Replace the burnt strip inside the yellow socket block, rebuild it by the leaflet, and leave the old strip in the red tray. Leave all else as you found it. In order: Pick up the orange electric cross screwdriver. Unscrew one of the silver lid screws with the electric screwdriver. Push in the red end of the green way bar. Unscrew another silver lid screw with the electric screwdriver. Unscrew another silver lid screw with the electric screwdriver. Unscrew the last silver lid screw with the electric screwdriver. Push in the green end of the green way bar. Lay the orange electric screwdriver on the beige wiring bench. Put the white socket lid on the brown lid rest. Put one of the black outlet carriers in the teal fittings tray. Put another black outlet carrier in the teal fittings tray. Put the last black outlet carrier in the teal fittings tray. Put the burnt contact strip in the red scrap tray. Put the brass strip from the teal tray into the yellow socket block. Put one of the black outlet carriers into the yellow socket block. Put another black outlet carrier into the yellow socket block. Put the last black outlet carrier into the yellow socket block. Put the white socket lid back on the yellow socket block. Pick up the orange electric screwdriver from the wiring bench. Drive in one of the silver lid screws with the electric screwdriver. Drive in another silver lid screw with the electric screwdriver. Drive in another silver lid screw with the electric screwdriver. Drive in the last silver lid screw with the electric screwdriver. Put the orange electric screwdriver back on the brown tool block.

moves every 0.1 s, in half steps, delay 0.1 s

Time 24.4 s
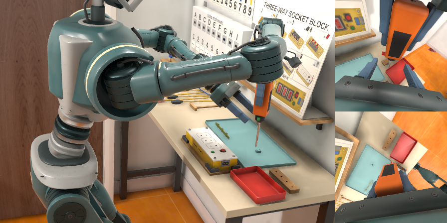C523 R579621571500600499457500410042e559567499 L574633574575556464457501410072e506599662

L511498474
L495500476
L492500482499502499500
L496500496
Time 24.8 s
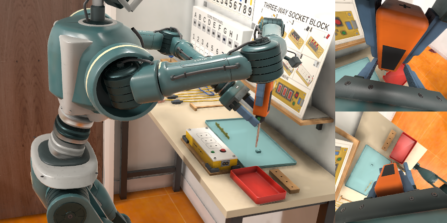C523 R579621571500600499457499410042e559567499 L580632567575556464457501410072e510600656

L496500513
L491500527
L473500535e476490535
L454500537501500501500e470494538
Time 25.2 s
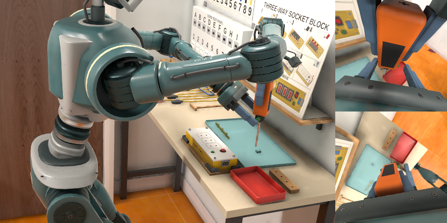C523 R579621571500600500457500410042e559567499 L578632569575555464456500410072e508600659

L445500547502496504500e463494542
L444502560505492510500
L451502578506488517500
R499498501 L459504590509486522500
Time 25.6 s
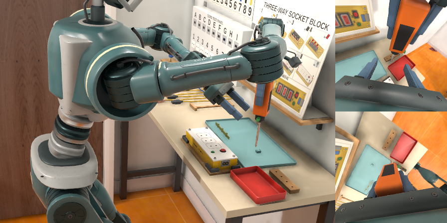C523 R579621571500600500457500410042e559567499 L567632580574558467459500409072e500598668

R489498514500494500500 L462504599511484527500e449460543
R480500530500488500500 L461504603511482529500e446460540
R468500552500478500500 L459504604508480529500e442464538
R458502568500470500500 L458504606507480531500
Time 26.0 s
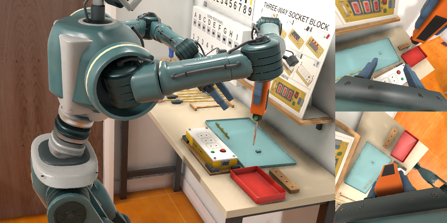C523 R577621573500600500460500408042e559567502 L560633598567571478468501405072e489591678

R451504578500468500500 L458502606507480531500
R449502581500466500500 L459500604507480531500
R447502582500464500500 L459502604505480532500
R449502581500466500500 L458502603504480531500
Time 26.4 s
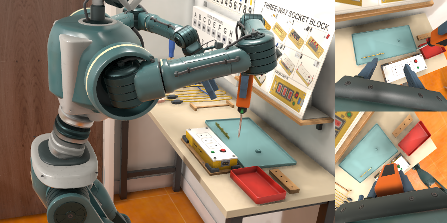C523 R567622591500600499485499401042e559568517 L550634623549587492484500401072e475586685

R447504582501466499500 L455500603502482530500e445484514
R447504582501464499500e471502580 L456500602501482531500
R450502579500466500500e467502579 L458500600501480531500
R454502575500468500500e464504573 L458500600499480530500
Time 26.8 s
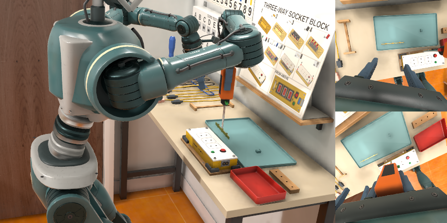C523 R555623609501600500511499401042e554569534 L540634646528596499498500400072e463583689

R461506562501474499500 L457500595499482530500
R470508546501480499500 L461498585499484527500
R482516527500488500500 L472498564498488520500
R493524513500494500500 L481500543499492513500
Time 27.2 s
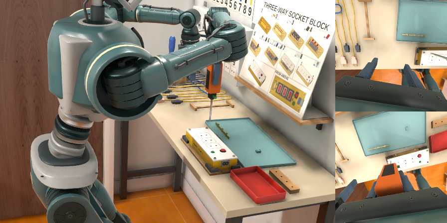C523 R547624623501600500531499405042e547570548 L532634666507600501511500401072e457583690

R500516503 L491500521500496508500
R501504499 L497500506500498503500
hold
L499500499
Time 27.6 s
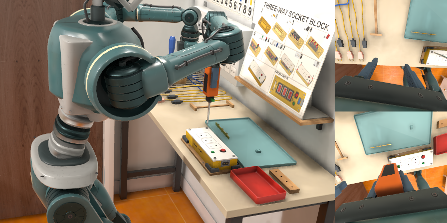C523 R546628624501600500534499406042e546572550 L529634672500600500515500401072e456583690

hold
hold
R499508499
R499520499501500501500
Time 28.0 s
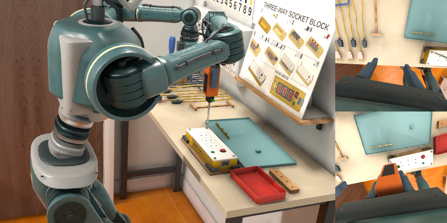C523 R546628624501600500534499406042e546572550 L529634672501600500515500401072e456583690

R500524500
R501520499
R499516501
R500514500
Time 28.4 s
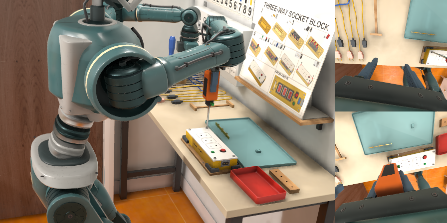C523 R546631624500600500534500406042e547574549 L529634672501600500515500401072e456583690

hold
hold
hold
hold
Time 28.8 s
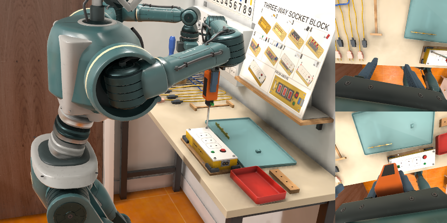C523 R546631624500600500534500406042e547574549 L529634672501600500515500401072e456583690

hold
hold
R500514500
hold
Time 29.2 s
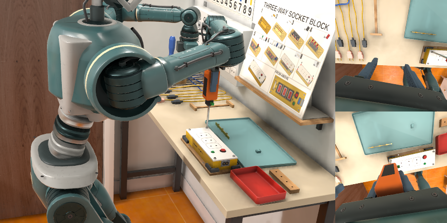C523 R546631624500600500534500406042e547574549 L529634672501600500515500401072e456583690

hold
hold
R500514500
hold
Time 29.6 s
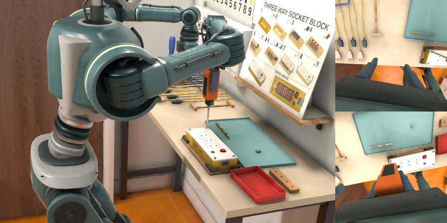C523 R546631624500600500534500406042e547574549 L529634672501600500515500401072e456583690

hold
hold
R500514500
hold
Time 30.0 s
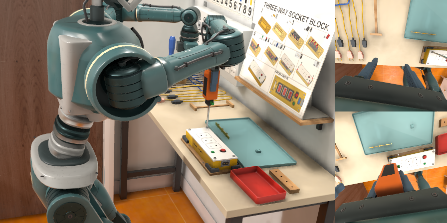C523 R546631624501600500534500406042e547574549 L529634672501600500515500401072e456583690

R501514501
hold
hold
hold
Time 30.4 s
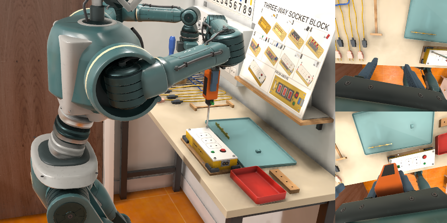C523 R546631624500600500534500406042e547574549 L529634672501600500515500401072e456583690

hold
hold
hold
R500516500
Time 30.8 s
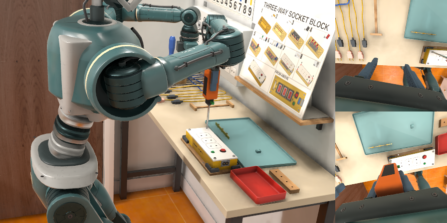C523 R546630624500600500534500406042e547574549 L529634672501600500515500401072e456583690

hold
hold
hold
hold
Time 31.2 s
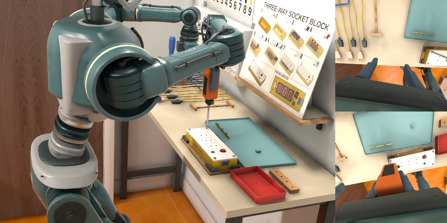C523 R546630624501600500534500406042e547574549 L529634672501600500515500401072e456583690

hold
R500500500
R497486500
R491476497
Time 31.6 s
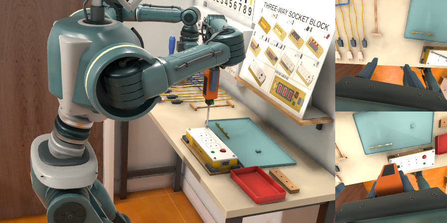C523 R546630624500600500534500406042e547574549 L529634672501600500515500401072e456583690

R481472493
R467482488
R453494483
R444500480
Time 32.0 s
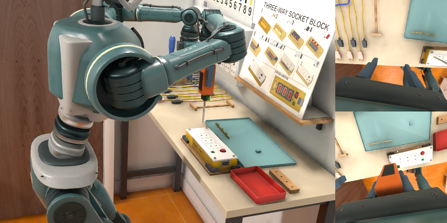C523 R541626622500600500534500406042e547571548 L529634672501600500515500401072e456583690

R447500480
R463504487
R480508492
R491506497
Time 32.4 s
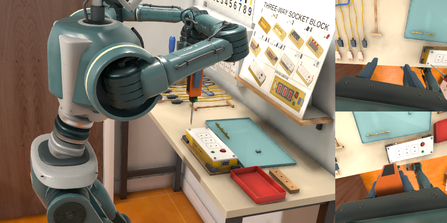C523 R531627619500600501534500406042e548570546 L529634672501600500515500401072e456583690

hold
hold
hold
R500512500
R500524500
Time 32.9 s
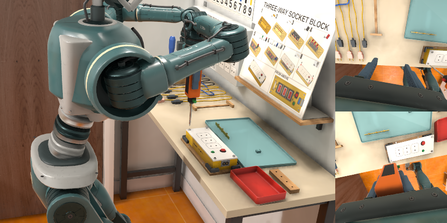C523 R531628619500600500534500406042e548570546 L529634672501600500515500401072e456583690

R500526500
R501522499
R500518500
hold
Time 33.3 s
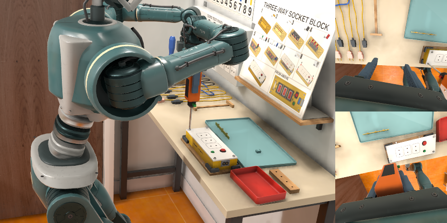C523 R531631619501600500534500406042e549572546 L529634672501600500515500401072e456583690

hold
hold
hold
hold
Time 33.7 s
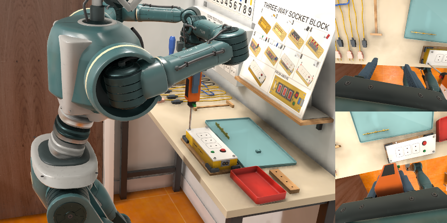C523 R531631619500600500533500406042e549572546 L529634672501600500515500401072e456583690

R501518501
R501516501
hold
hold
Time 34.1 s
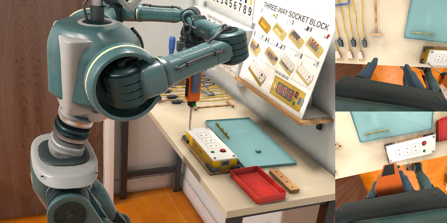C523 R531631619500600500534500406042e549572546 L529634672501600500515500401072e456583690

hold
hold
R500516500
hold
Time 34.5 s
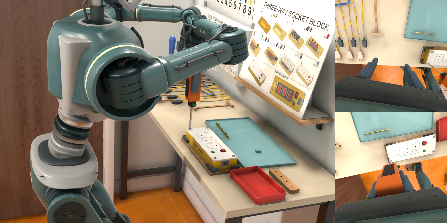C523 R531631619500600500534500406042e549572546 L529634672501600500515500401072e456583690

hold
hold
hold
hold
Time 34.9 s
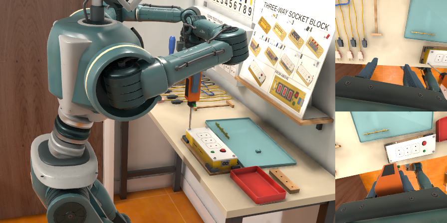C523 R531631619501600500534500406042e549572546 L529634672501600500515500401072e456583690

hold
hold
hold
hold
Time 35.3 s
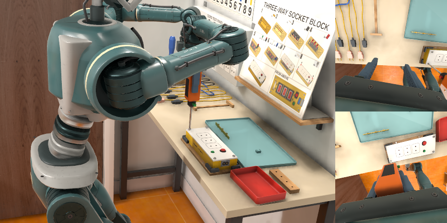C523 R531631619501600500534500406042e549572546 L529634672501600500515500401072e456583690

hold
hold
hold
hold
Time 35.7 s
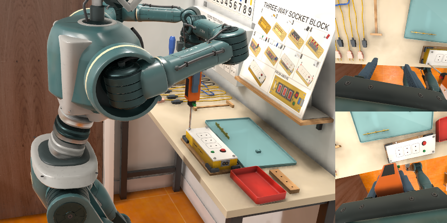C523 R531631619501600500534500406042e549572546 L529634672501600500515500401072e456583690

hold
hold
hold
R501518501
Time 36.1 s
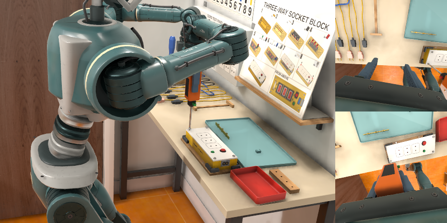C523 R531630619501600500534500406042e549572546 L529634672501600500515500401072e456583690

hold
hold
hold
hold
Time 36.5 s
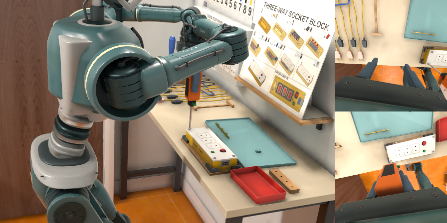C523 R531630619500600500534500406042e548572546 L529634672501600500515500401072e456583690

hold
hold
hold
hold
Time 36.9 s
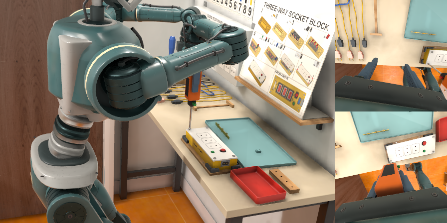C523 R531630619500600500534500406042e548572546 L529634672501600500515500401072e456583690

hold
R500502500
R500486497
R504476490
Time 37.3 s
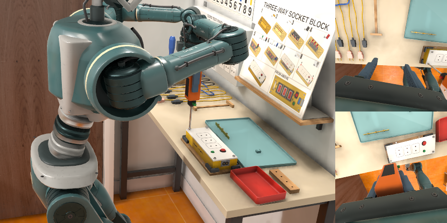C523 R531630619500600500534500406042e548571546 L529634672501600500515500401072e456583690

R508474477
R514484459
R521494440
R530498421e532490426
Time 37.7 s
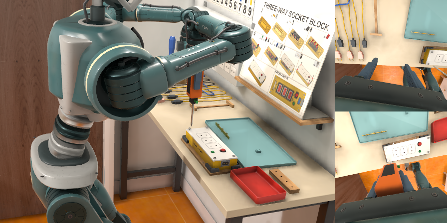C523 R532626615500600501534501406042e551569541 L529634672501600500515500401072e456583690

R534498408e531490411
R535498404
R534498403
R533498404
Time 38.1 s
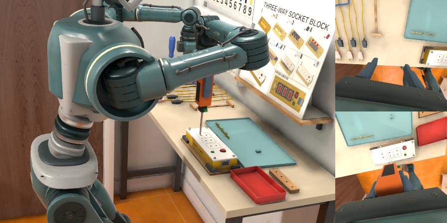C523 R539626595500600501534501406042e558568522 L529634672501600500515500401072e456583690

R533498407
R530498418
R525500433
R516504457
